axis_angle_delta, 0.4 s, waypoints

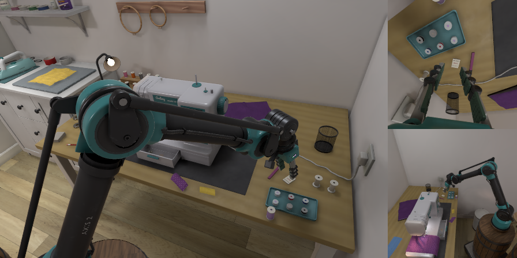R 888 286 108, 27 12 -96, -41 91 0, 42. Camera 558 -280 795, 2 79 -62, 99 -9 -10

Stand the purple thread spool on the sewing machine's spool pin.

position: -10.6 -10.2 -0.8; rotation: 0.22 -0.61 -0.76 4.2
